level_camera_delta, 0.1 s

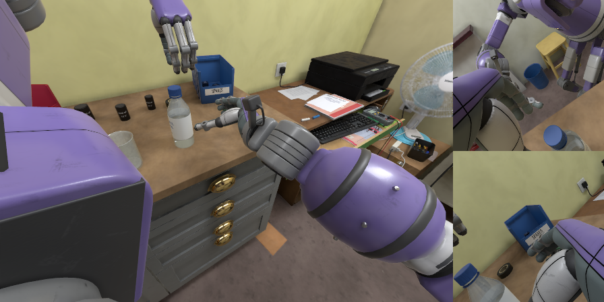R -37 213 382, -85 32 42, 42 -8 90, 89, tips 15 -5 124, 21 99 125, 4 98 125, -12 100 122. L -117 111 433, 0 100 -1, -49 0 87, 54, tips 15 -13 124, 21 -81 125, 4 -81 126, -12 -82 122. Camera 331, 0 65 76, 100 0 0

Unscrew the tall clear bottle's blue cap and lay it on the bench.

R480524510507497509499t500500500i500500500m500500500r500500500 L501508500501517500501t500500500i500500500m500500499r500500500
